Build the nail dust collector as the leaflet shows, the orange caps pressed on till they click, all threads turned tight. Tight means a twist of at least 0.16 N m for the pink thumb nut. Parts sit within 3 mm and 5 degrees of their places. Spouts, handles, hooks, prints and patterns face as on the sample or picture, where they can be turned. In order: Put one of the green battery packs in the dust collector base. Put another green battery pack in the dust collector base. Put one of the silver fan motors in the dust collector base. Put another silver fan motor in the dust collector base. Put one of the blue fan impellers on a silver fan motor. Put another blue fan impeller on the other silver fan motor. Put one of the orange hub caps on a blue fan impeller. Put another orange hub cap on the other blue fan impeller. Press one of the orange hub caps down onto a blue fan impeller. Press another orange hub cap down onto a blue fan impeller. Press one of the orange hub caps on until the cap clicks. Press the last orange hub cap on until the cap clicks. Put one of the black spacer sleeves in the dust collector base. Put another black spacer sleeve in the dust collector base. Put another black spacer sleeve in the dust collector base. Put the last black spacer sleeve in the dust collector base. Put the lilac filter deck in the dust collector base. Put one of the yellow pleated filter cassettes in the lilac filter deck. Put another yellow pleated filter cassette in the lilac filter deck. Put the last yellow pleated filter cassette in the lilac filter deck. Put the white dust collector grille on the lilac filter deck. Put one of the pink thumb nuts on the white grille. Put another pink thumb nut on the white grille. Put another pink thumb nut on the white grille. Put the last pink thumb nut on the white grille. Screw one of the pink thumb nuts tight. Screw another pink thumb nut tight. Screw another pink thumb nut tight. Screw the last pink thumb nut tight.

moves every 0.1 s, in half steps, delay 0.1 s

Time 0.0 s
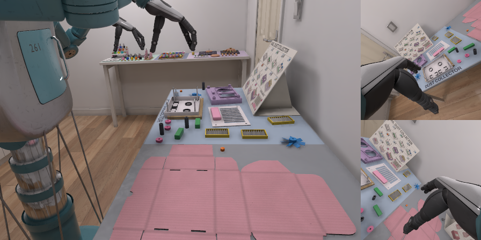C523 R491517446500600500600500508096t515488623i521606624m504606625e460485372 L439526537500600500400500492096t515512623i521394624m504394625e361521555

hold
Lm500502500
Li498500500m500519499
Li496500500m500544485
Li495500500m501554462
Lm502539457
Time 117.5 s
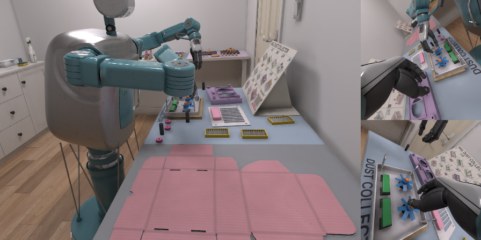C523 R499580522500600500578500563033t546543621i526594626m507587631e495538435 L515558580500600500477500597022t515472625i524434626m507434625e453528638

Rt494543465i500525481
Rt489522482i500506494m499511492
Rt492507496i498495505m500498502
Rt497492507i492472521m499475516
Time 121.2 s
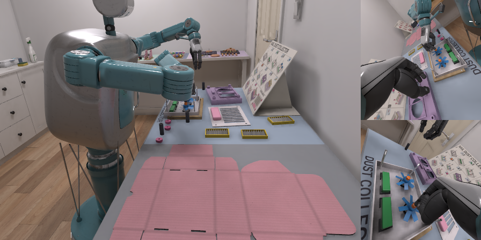C523 R500584522501600502578498563000t521543580i518544623m507543575e494541433 L515558580500600500477500597022t515472625i524434626m507434625e453528638

R496490495i498509503
R499476497i498509502
R500474500i499503501
R500484500i501496499
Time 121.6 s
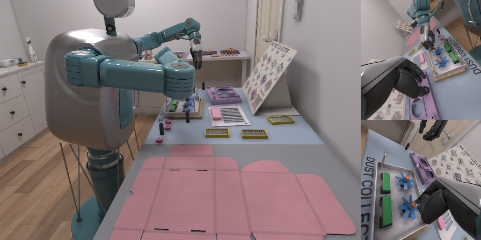C523 R499581521500600500578500562000t521544580i516554626m507543575e495540434 L515558580500600500477500597022t515472625i524434626m507434625e453528638

Ri501496499
Ri501495498
hold
hold
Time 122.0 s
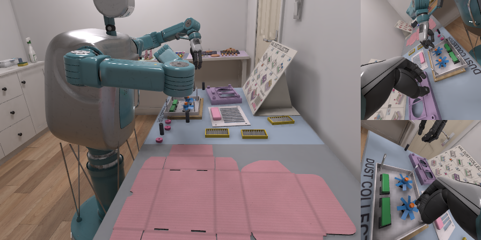C523 R499580521500600500578500563000t521544580i518547624m507543575e495538434 L515558580500600500477500597022t515472625i524434626m507434625e453528638

R501512503
R501524503i500502501
R500524500
R500518500
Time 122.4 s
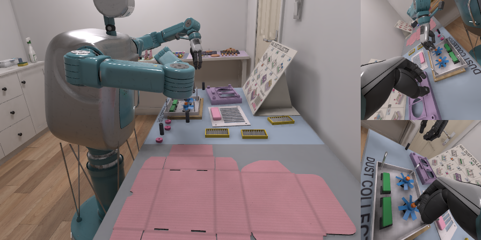C523 R499583522500600500578500563000t521544580i518546624m507543575e494540434 L515558580500600500477500597022t515472625i524434626m507434625e453528638

R500516500
R500520500i499501500
R498526499
R498530496
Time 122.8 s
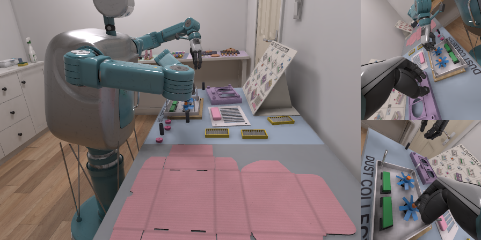C523 R500584522501600501578499563000t521544580i518545623m507543575e494541434 L515558580501600500477500597022t515472625i524434626m507434625e453528638

R498530496i499505502e498508499
Ri499507502
hold
hold
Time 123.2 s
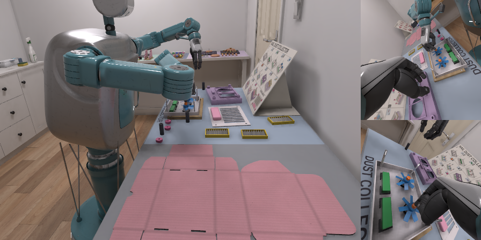C523 R500584522501600501578498563000t521543580i518543623m507543575e494541434 L515558580500600500477500597022t515472625i524434626m507434625e453528638

R496534495i498509503
R496538495i498510503
Ri498510503
R494540494
Ri498511503
R494536494i498512504
R494518494i497513504
R496500495
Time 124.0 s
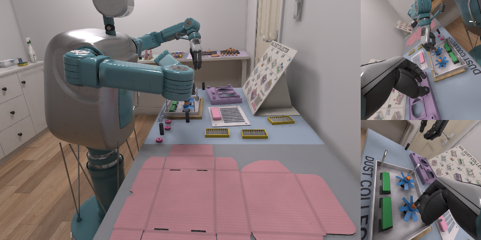C523 R500584522501600502578498563000t521544580i518544623m507543575e494541434 L515558580500600500477500597022t515472625i524434626m507434625e453528638

R498484496i498511503
R501474498
R500478500i500498499
Ri501494498
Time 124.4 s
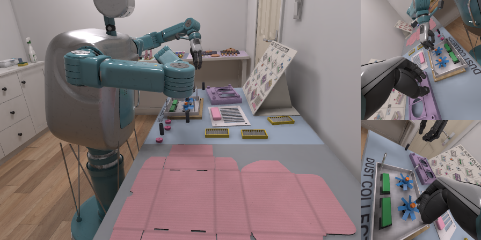C523 R499580522500600500578500563000t521544580i516555626m507543575e495539434 L515558580500600500477500597022t515472625i524434626m507434625e453528638

Ri501495499
R500500500
Ri500501500
hold
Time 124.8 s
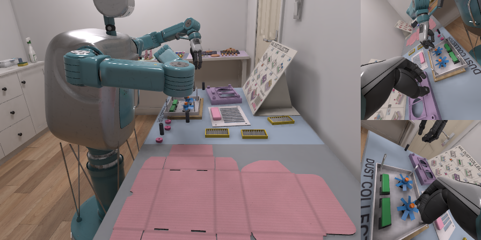C523 R499580522500600500578500563000t521544580i517548625m507543575e495538434 L515558580500600500477500597022t515472625i524434626m507434625e453528638

hold
R502500520
R505500541
R507498564e506492561
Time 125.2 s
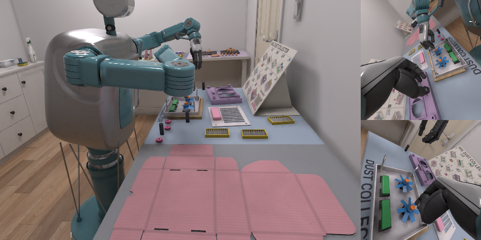C523 R499580524500600500578500563000t521544580i517548624m507543575e495538436 L515558580500600500477500597022t515472625i524434626m507434625e453528638

R508498574e504490571
R508498574e502494572
R508500566e497498564
R506502551
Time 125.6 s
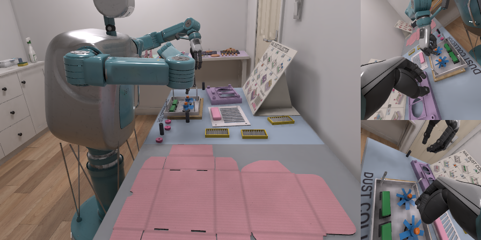C523 R501579539500600499578501563000t521544580i517548624m507543575e496537450 L515558580500600500477500597022t515472625i524434626m507434625e453528638

R503506533
R500506514
hold
hold
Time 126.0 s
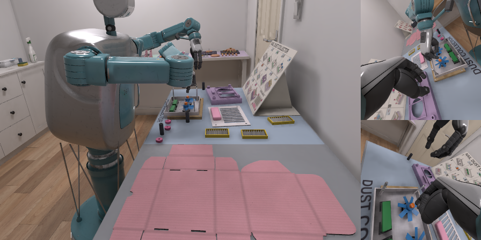C523 R502580545500600500578500563000t521544580i517548624m507543575e495537457 L515558580500600500477500597022t515472625i524434626m507434625e453528638

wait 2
R500514500
R500526500
R500526500
R500522500
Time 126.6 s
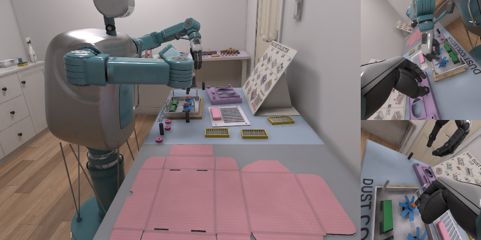C523 R502583545500600500578500563000t521544580i517548624m507543575e495539457 L515558580500600500477500597022t515472625i524434626m507434625e453528638

R500526500i499503501
R498532499
R498532496i499504502
hold
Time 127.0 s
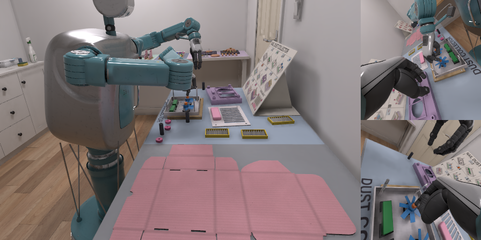C523 R502584546501600501578498562000t521544580i518544623m507543575e494540457 L515558580501600500477500597022t515472625i524434626m507434625e453528638

Ri499505502
Ri499506502
Ri499507502
R493534496i499508503
